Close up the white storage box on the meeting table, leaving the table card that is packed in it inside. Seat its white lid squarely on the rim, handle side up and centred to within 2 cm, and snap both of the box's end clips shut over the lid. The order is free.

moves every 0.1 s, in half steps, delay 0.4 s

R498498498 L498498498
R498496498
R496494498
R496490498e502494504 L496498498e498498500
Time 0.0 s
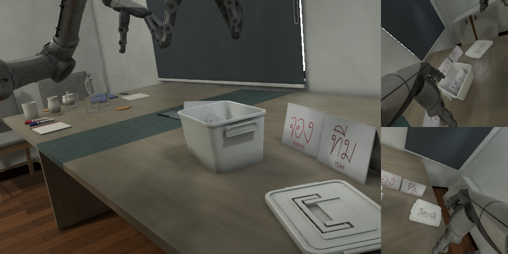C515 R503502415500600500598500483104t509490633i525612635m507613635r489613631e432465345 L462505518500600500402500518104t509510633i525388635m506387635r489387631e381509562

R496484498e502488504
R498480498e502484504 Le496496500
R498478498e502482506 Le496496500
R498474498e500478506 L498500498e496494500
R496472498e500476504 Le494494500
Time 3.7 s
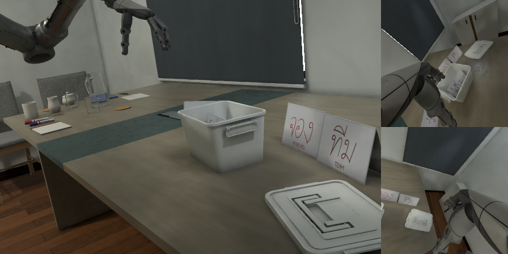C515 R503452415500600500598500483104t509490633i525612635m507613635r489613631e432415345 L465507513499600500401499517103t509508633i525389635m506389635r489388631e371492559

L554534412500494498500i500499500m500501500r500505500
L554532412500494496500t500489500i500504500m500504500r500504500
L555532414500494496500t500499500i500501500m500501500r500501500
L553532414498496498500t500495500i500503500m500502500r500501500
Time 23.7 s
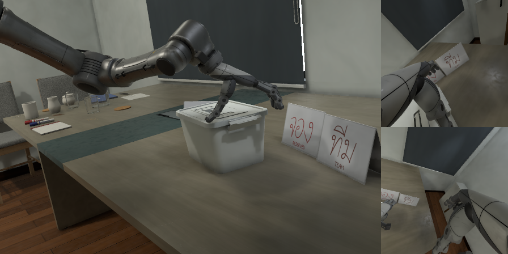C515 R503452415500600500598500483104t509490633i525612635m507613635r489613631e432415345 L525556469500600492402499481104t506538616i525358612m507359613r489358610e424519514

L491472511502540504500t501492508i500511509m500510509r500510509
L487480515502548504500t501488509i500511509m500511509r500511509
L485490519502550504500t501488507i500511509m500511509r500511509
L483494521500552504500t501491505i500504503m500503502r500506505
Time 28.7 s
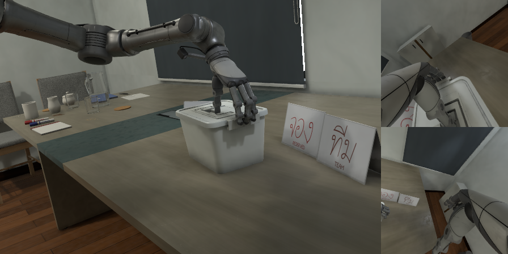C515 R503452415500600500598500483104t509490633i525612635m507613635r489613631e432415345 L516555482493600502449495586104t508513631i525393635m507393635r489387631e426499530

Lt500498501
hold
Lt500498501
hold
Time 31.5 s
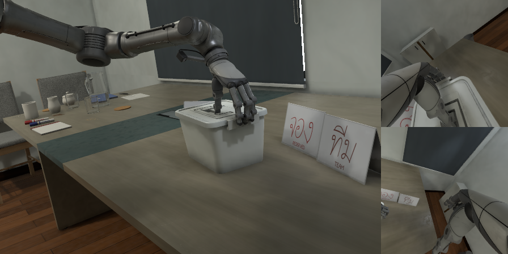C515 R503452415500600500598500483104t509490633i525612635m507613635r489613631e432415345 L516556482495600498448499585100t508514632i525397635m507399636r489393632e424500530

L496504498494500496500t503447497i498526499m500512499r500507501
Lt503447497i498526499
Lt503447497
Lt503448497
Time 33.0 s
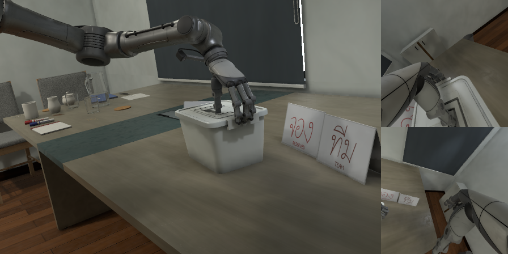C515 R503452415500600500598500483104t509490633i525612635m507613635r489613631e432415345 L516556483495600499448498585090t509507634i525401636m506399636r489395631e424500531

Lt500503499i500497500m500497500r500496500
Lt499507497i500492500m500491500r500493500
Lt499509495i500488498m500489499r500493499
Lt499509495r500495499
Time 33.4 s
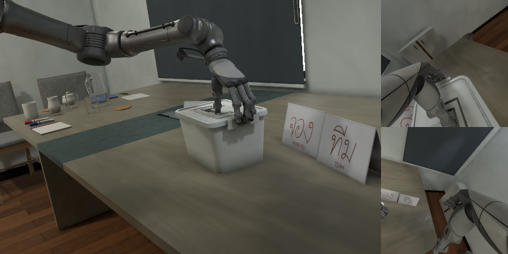C515 R503452415500600500598500483104t509490633i525612635m507613635r489613631e432415345 L516556483494600500448497585095t509509633i525399636m507398636r489394631e425500531

L498498498502500502500t499505497
L498500496506500504500t500499501
L500502494512498507500t500496502
L500504494515498509500t501495502
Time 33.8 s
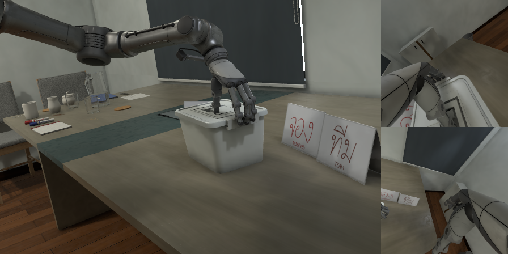C515 R503452415500600500598500483104t509490633i525612635m507613635r489613631e432415345 L516556483494600499448497585104t508516630i525388635m507388635r489386631e424500531

L500504494514500507500t500496502
L498502496512500505500t500497502
L498500496508500503500
L498500498504500502500
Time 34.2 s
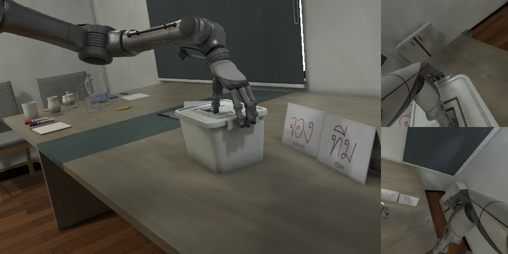C515 R503452415500600500598500483104t509490633i525612635m507613635r489613631e432415345 L516557483489599505448490585104t508516630i525385634m507386635r489385631e426499529

hold
hold
Lm500501500r500501500
Lt500496502i500504502m500504501r500504501
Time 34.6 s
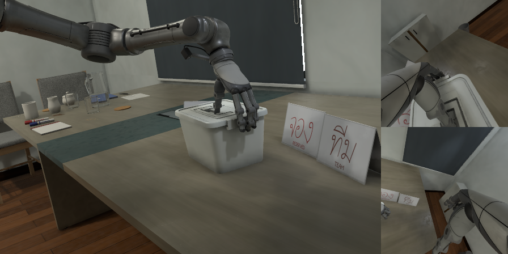C515 R503452415500600500598500483104t509490633i525612635m507613635r489613631e432415345 L516558483485598513448481584104t508513632i525385634m507386635r489385631e430498526

L496496498502500500500t501493502i500507502m500508501r500508501
L496496500502500502500t501490501i500510501m500510500r500510501
Lt500501500i500510500m500511500r500511500
Lt499506499i500510500m500511500r500505500
L498498498502500500500t497522490i500505500m500499500r500498500
Li500505500
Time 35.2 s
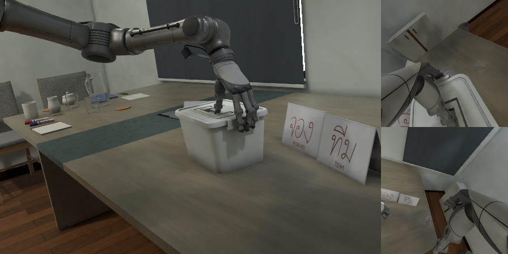C515 R503452415500600500598500483104t509490633i525612635m507613635r489613631e432415345 L516558483485598514448480583102t509510633i525391636m507392636r489391632e430498526

Lt501489504i500502500m500501500r500500499
Lt502466511i499509500m500509499r500502500
Lt502451511i499518500m500514499r500505501
Lt502447503i498525499m500515499r500508501
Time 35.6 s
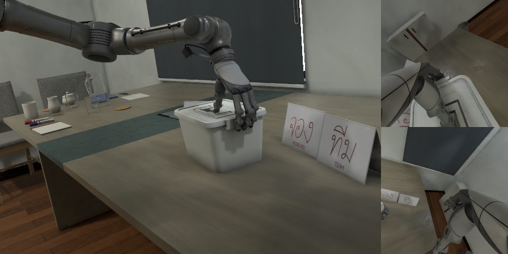C515 R503452415500600500598500483104t509490633i525612635m507613635r489613631e432415345 L516558483484598515449479583104t507522628i525402635m507398636r489395632e430498526

Lt501450502i498526498r500507500
Lt501450501i498528497m499516498r500505500
Lt501451501m499517498r500506500
Lt501450501
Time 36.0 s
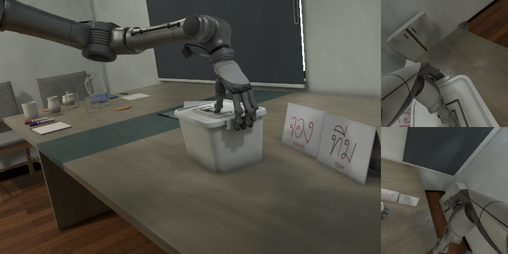C515 R503452415500600500598500483104t509490633i525612635m507613635r489613631e432415345 L516558483484598515448479583092t509510633i525403635m507400635r489397632e430498526

L496498498t501450501m500516499r500506500
Lt501450501i498527498
Lt500470504i499516500m500509500r500504500
Lt500495501i500503500m500502500r500501500
Lt500501500i500499500m499500500r500499500
Lm500499500
Lt500499500i500499500m500499500r500499500
Lt500500499i500499500m500499500r500498500
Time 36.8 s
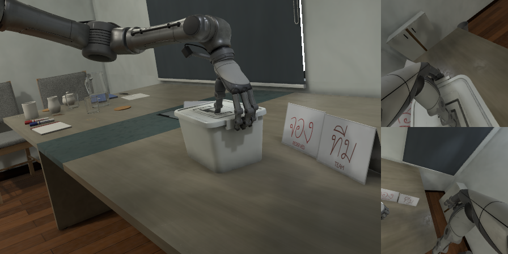C515 R503452415500600500598500483104t509490633i525612635m507613635r489613631e432415345 L516558483484598515449479583091t509509633i525404636m507401635r489399631e430498526

Lt500504497i500496500m500496500r500496500
Lt499508494i500488500m500488500r500490500
Lt499510494i500484498m500484497r500487498
Lt499505498i500487497m500489498
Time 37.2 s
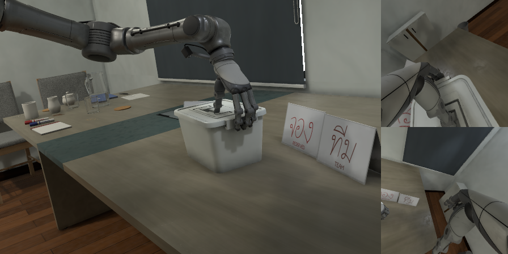C515 R503452415500600500598500483104t509490633i525612635m507613635r489613631e432415345 L516558483484598515449479583096t508512632i525402635m507399635r489397631e430498526

Lt500501500m500495498
Lt500498501i500498499
hold
Lt500497502
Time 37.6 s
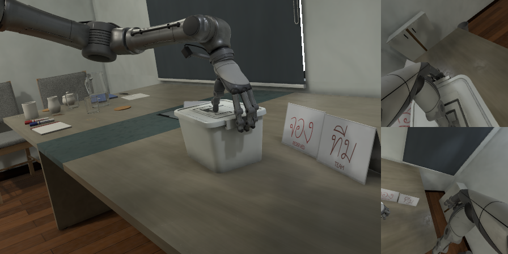C515 R503452415500600500598500483104t509490633i525612635m507613635r489613631e432415345 L516558483484598515448479583104t508520627i525388635m507385634r488385630e430498526

Lt500497502
Lt500497502
Lt500497502
hold
hold
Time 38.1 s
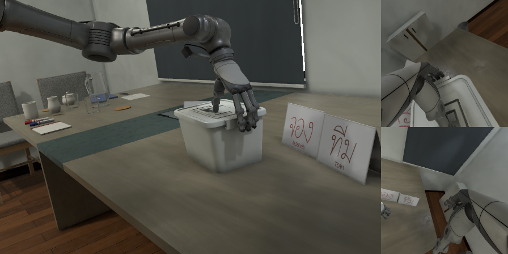C515 R503452415500600500598500483104t509490633i525612635m507613635r489613631e432415345 L516558483484598515448479583104t508518629i525384633m507383633r488383629e430498526

hold
L498496498t500497502i500504502m500503502r500503502e508494495
L498490498t501495502i500506502m500505502r500506502
L498474498498496500500t501494502m500505502
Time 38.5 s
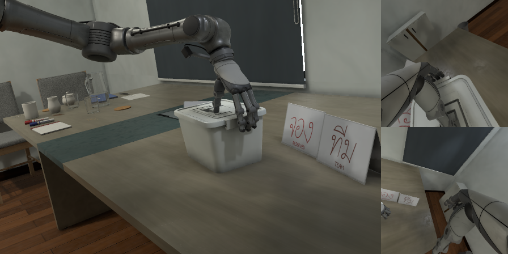C515 R503452415500600500598500483104t509490633i525612635m507613635r489613631e432415345 L516558483484598515448479583104t508515631i525384633m507383633r488383629e430498526

L496456500496490500500t500494502i500502501m500501500
L493438510494482498500t500481504i499508503m500505501
L488432525492472499500t500500501i500501500m500502500
L479456549486460499500t499494501i500506501m500505500
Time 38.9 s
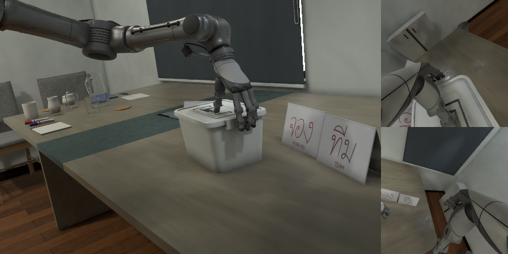C515 R503452415500600500598500483104t509490633i525612635m507613635r489613631e432415345 L516556483484598515448479583104t509511632i525389635m507387635r488387631e431496526

L471484572482452499500t499509498i500495499m500499500
L465498582482448499500m500499500
L465500584482448499500
L465500582482448499500
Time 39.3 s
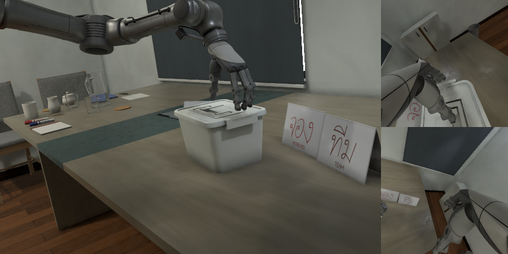C515 R503452415500600500598500483104t509490633i525612635m507613635r489613631e432415345 L514544486484598506434484574094t510502635i525394636m507390635r488389631e427492533

L465500582484446499500
L463500581484446499500
L463500581482448499500
L463500583482448499500
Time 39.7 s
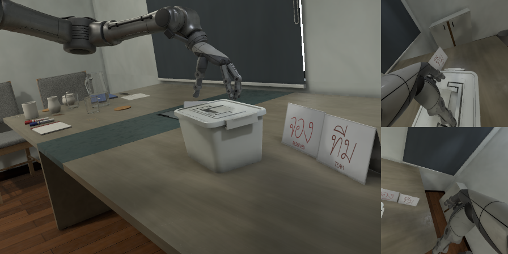C515 R503452415500600500598500483104t509490633i525612635m507613635r489613631e432415345 L508543504486598486410493544101t509508634i525391636m507390635r488389631e410491546

L463502581484448499500
L463502579484448499500
L463504577484448499500
L468518564486452499500
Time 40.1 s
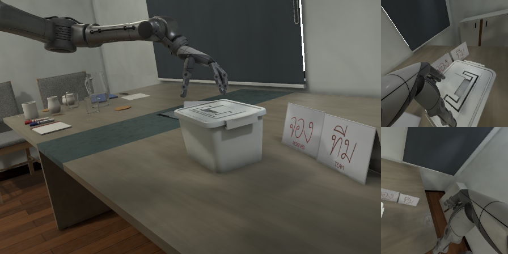C515 R503452415500600500598500483104t509490633i525612635m507613635r489613631e432415345 L501543522496595469400498505102t509508634i525391636m507390635r488389631e392488555

L477536548488458499500
L489554519490470499500
L500562494494480498500
L507560482498488500500
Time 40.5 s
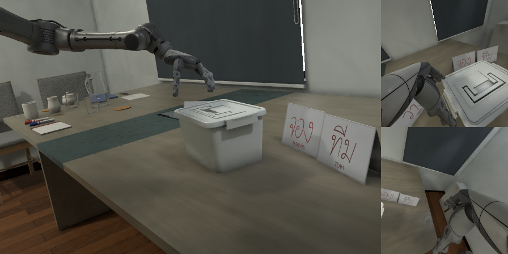C515 R503452415500600500598500483104t509490633i525612635m507613635r489613631e432415345 L494544539512590458406497466102t509508634i525391636m507390635r488389631e377488559

L509554477500494500500
L505542480
L503530484
L501514490
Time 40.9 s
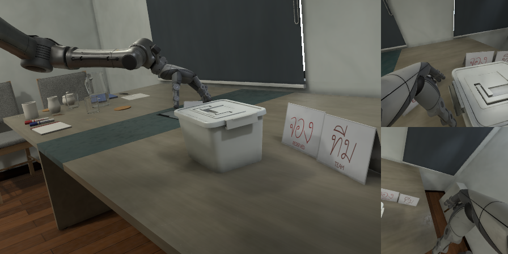C515 R503452415500600500598500483104t509490633i525612635m507613635r489613631e432415345 L493556542521587455415494448102t509508634i525391636m507390635r488389631e371501555

hold
hold
hold
Lt501496500i500500499m500503500r500503500
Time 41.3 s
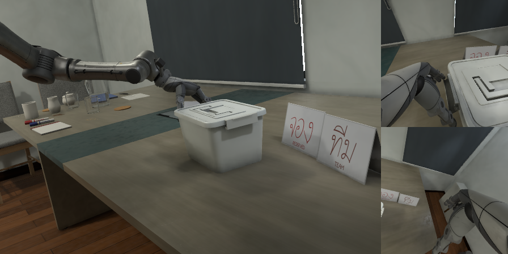C515 R503452415500600500598500483104t509490633i525612635m507613635r489613631e432415345 L495565539522587456416494447102t509508634i525391636m507390635r488389631e373509551

L496498498t501493500i500504500m500507500r500507500
Lt502491500i500507499m500510500r500509500
Lt499500500i500495498m500499500r500503500
Lt499497501i500496499m500497500
L498496498t499497501
Lt500492501i500506501m500504500r500502500
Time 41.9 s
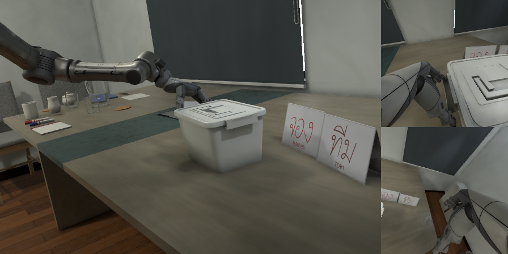C515 R503452415500600500598500483104t509490633i525612635m507613635r489613631e432415345 L495565538522587456416494447094t510504634i524394637m506393635r489392631e373510550

Lt500493500m500505500r500505500
Lt500494500
Lt500495500i500502500
Lt500495500i500503500m500501500
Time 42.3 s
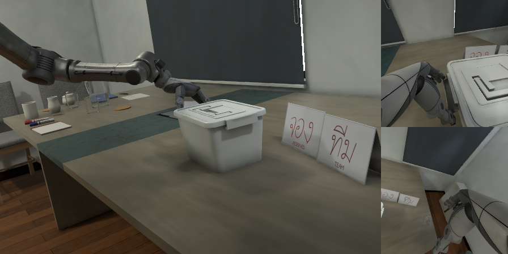C515 R503452415500600500598500483104t509490633i525612635m507613635r489613631e432415345 L495565538522587456416494447093t510501634i524391636m507394635r489395631e373510550

Lt500495500r500501500
L496496500504500502500t500495500i500504500m500501500
L496494504510500505500t500494500i500505501m500502500r500502500
L494486506519500509500
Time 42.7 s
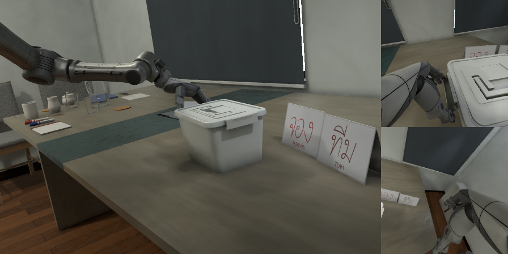C515 R503452415500600500598500483104t509490633i525612635m507613635r489613631e432415345 L495565538522587456416494447086t511498634i525394636m506398635r489400631e373510550

L494478506527500512500t500494501i499506501m500502500r500502500
L498474502531500514500
L500472496533500516500
L501472490535500516500t500493500
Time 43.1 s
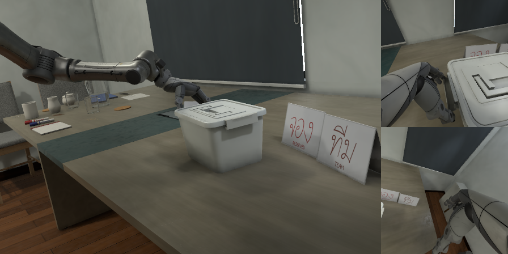C515 R503452415500600500598500483104t509490633i525612635m507613635r489613631e432415345 L494564539520589459416494447085t511498634i525394635m506400635r489401631e373509550

L503474486535500516500
L505478484533500516500
L505484482529500514500
L503490488519500509500
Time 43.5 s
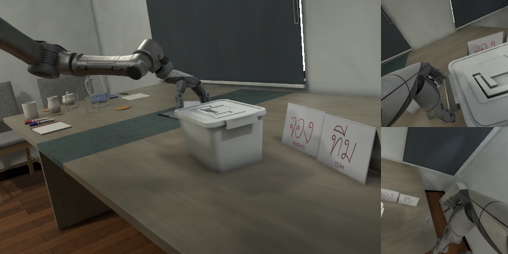C515 R503452415500600500598500483104t509490633i525612635m507613635r489613631e432415345 L494560541510597480416498446084t511498634i525395635m506401635r489403631e378505552

hold
hold
Lt500496501i500504501
Lt500499500i500501500
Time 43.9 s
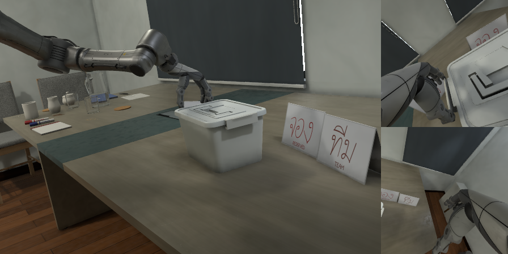C515 R503452415500600500598500483104t509490633i525612635m507613635r489613631e432415345 L495556539499600505416502446084t511497634i525394635m506401635r489403631e388503550

L498496496t500501500i500499500
Lm500499500r500499500
Lt500501500i500499500m500498500r500498500
Lt500501500i500499500
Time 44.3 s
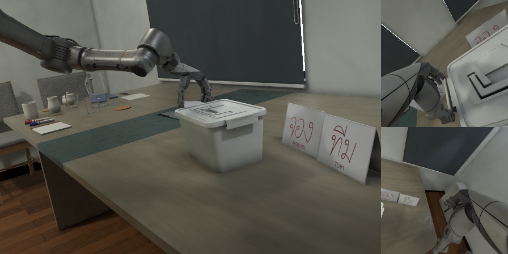C515 R503452415500600500598500483104t509490633i525612635m507613635r489613631e432415345 L495556538498600508416503446084t511497634i525394635m506401635r489403631e389503550

Lt499504500i500497500m500496500r500496500
Lt499508500i500494499m500491500r500490500
Lt498510499i500492497m500488500r500486500
Lt499511497i500490495m500487498r500486498
Lt499512495i500489494m500488496r500488495
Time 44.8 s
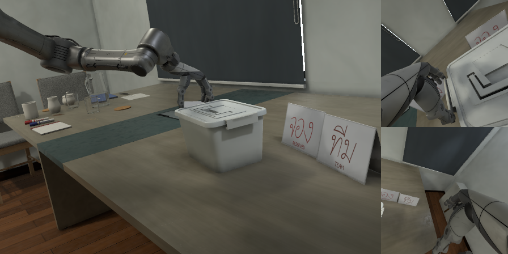C515 R503452415500600500598500483104t509490633i525612635m507613635r489613631e432415345 L495556538498600508416502446087t510499634i525392635m506400635r489402631e389503550

Lt499509495i500492495m500491495r500491495
Li500497498
hold
Li500502502
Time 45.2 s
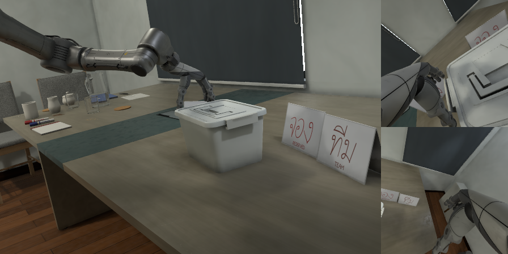C515 R503452415500600500598500483104t509490633i525612635m507613635r489613631e432415345 L495556538498600507416502446104t509510633i525383632m507387635r489387631e389503550

Li500503502
L498490500500496500500
L498474500500488500500
L498462496498478498500
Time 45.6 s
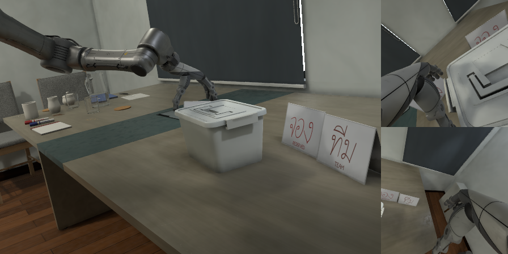C515 R503452415500600500598500483104t509490633i525612635m507613635r489613631e432415345 L495556538498600507416502446104t508519628i525376628m507379630r488378626e389503550

L499464492496466498500
L503474488494456498500e541518475
L507484484494450496500e548526465
L507494482494448496500e551532457
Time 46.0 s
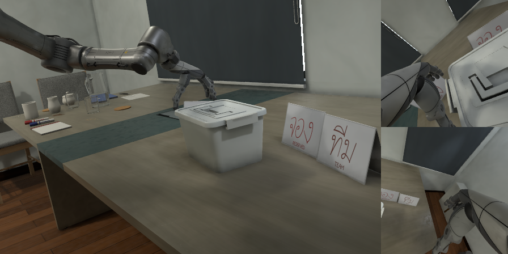C515 R503452415500600500598500483104t509490633i525612635m507613635r489613631e432415345 L495553538498600507419502442104t508519628i525379630m507378630r488378626e390503550

L507496480494446496500
L507496480492446497500
L507496480492446499500
L505496480494446498500
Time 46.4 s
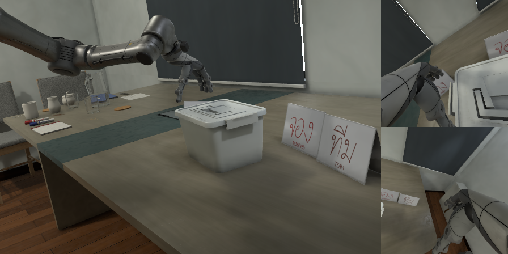C515 R503452415500600500598500483104t509490633i525612635m507613635r489613631e432415345 L496548536499600502441501420104t508519628i525379630m507378630r489378626e397507545

L507496480494446496500e551510455
L507500480494448496500e548464493
L503508484496456498500e541444513
L499516492496464498500e530460506
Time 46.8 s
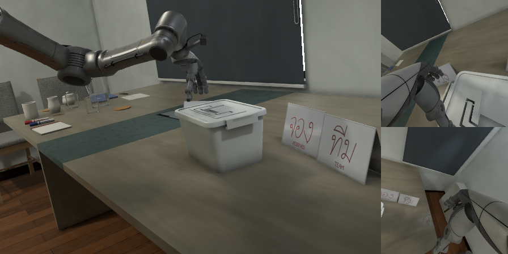C515 R503452415500600500598500483104t509490633i525612635m507613635r489613631e432415345 L498548532502600496473496404104t508519628i525379630m507378630r489378626e407514535

L500528496496476498500e518490493
L498534498498488500500
L498530496498492500500
L498520496
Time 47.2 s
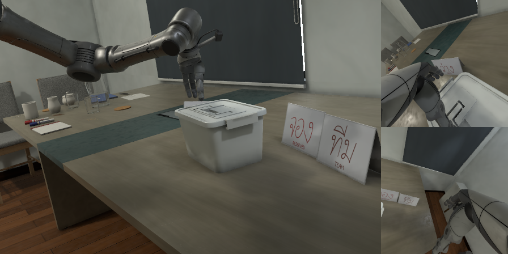C515 R503452415500600500598500483104t509490633i525612635m507613635r489613631e432415345 L500549528507599493516492402104t508519628i525379630m507378630r489378626e416509532

L496508498
hold
hold
hold
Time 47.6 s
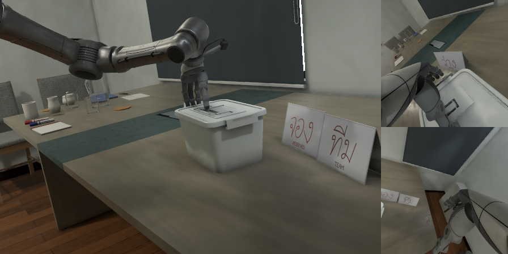C515 R503452415500600500598500483104t509490633i525612635m507613635r489613631e432415345 L500556527509599491529489405104t508519628i525379630m507378630r489378626e417510530

L498496498502498500500t500497502i500503502m500502502r500502501
L498494498t501494504i500506504m500506504r500506504
L496494496504500502500t501491505i500509505m500509505r500509505
L496492494t501489504i500511503m500511503r500511504
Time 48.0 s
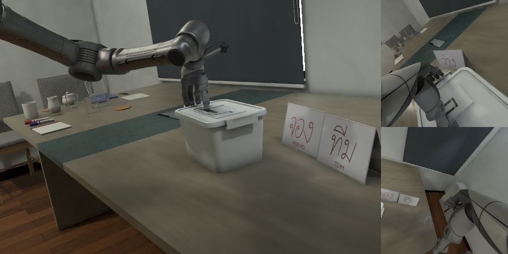C515 R503452415500600500598500483104t509490633i525612635m507613635r489613631e432415345 L500557527509599491529489405104t508519628i525379630m507378630r489378626e417510530

L496492494504500502500t502488502i500510502m500511501r500511502
Lt500499500i499500500m500511500r500511500
L496496496504500500500t500502499i499497499m500511500r500510500e508490501
L496494496504500500500t500503499m500505501r500510500e508484505
